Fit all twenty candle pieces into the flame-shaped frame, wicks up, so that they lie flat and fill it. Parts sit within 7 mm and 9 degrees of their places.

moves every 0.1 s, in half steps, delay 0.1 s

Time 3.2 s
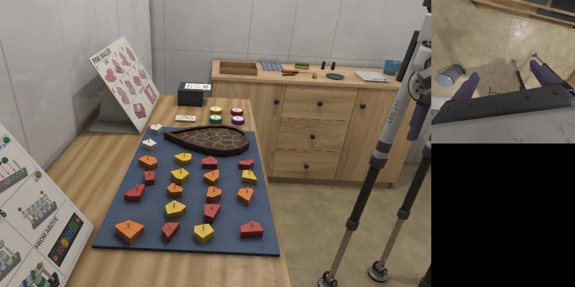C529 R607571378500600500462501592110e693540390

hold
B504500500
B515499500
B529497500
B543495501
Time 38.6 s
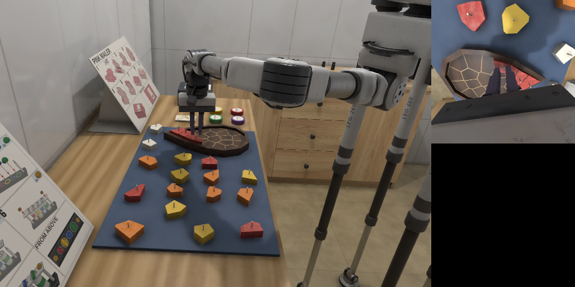C529 R490617482500600500401500488013e536549406

R539498416500460500500
R544512402500454500500
R542520406500456498500
R531522431500468498500
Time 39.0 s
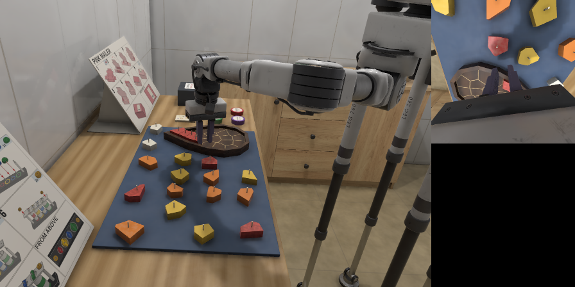C529 R498618464499600500408500461021e548546393

R519520461500482500500
R507516484
R502508494
hold
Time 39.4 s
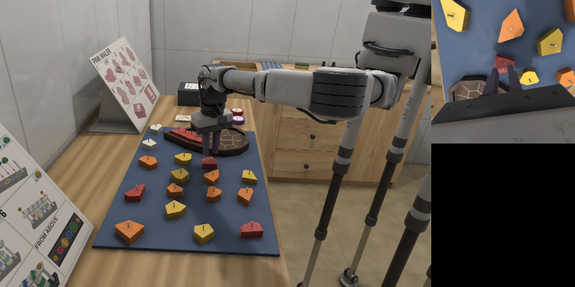C529 R501622457500600500413500450021e556547386

R500500500
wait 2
R500512502500498500500
R500522504
R498524504
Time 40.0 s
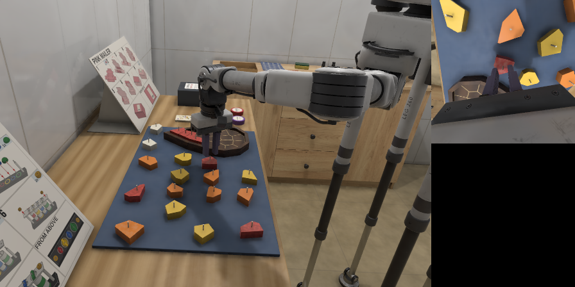C529 R501623457500600500414500449021e555548386

R498516500
R500508500
hold
hold
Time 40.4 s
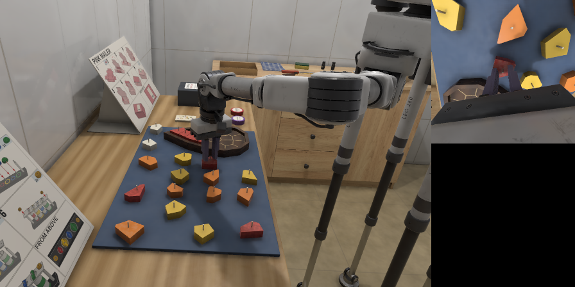C529 R501626457500600500414500449021e555549386

R500500500500500500479
hold
hold
hold
hold
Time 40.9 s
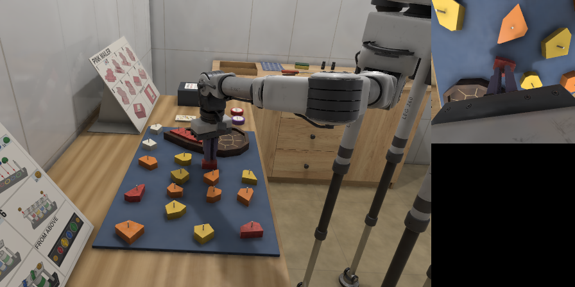C529 R501626457500600500414500449003e555549386

hold
hold
hold
R500484500
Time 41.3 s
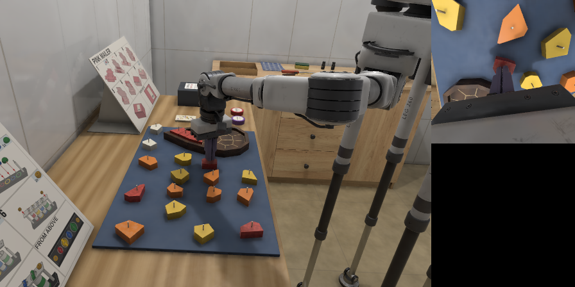C529 R501626457500600500414500449002e555549386

R500466500500502500500
R498448504500508500500
R496440508500516500500
R493446518500530500500
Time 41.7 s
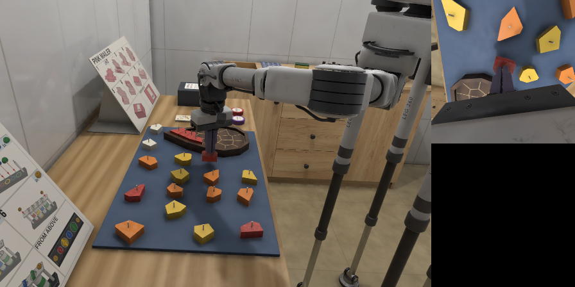C529 R501618458500600500412500453002e555546386

R489460530500548500500
R486474543500570500500
R484486553500588500500
R480494557500594500500
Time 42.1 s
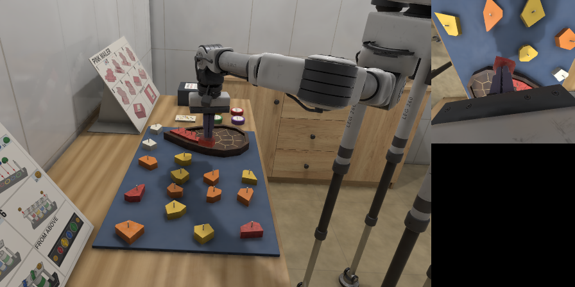C529 R498610465500600500400500493002e552544390

R480500557500594500500
R480502557500596502500
R480500557500596502500
R482500557500596502500
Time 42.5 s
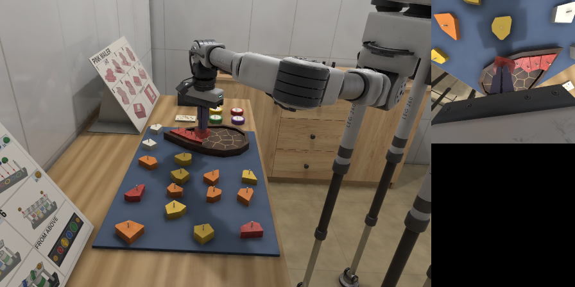C529 R494610477500600500420500560002e542547399

R482500557502596500500
R480500557502594500500
R480500557500594502500
R480500557500596502500
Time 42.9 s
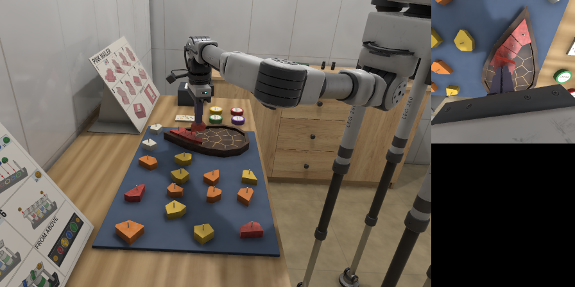C529 R490610490500600500478500598002e535551409

R482500555500594502500
R484506547500580500500
R487510537500562500500
R493518522500540500500
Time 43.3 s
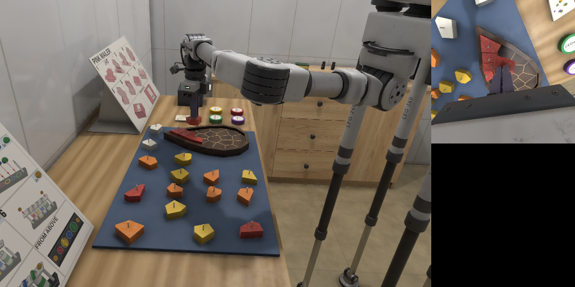C529 R486610501500600500541500591002e529553420

R496522512500522502500
R498520506
R500514502502502500500
R500508500
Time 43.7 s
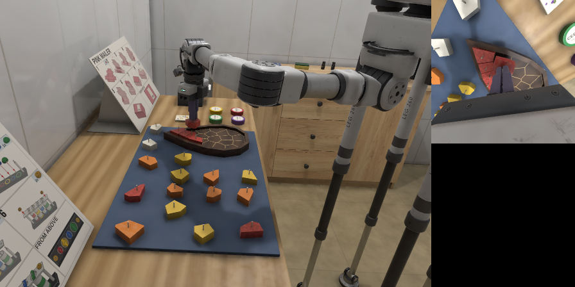C529 R485615503500600500554500584002e527556423

R500504500500500500500
R500502500
hold
hold
hold
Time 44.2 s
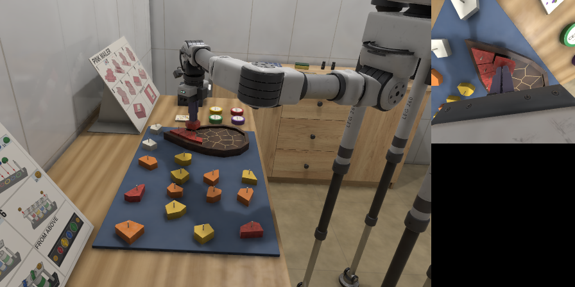C529 R485616503500600500554500584002e527557423

hold
R500502500
R498506500
R498512500500502500500
R500516500
R500512498
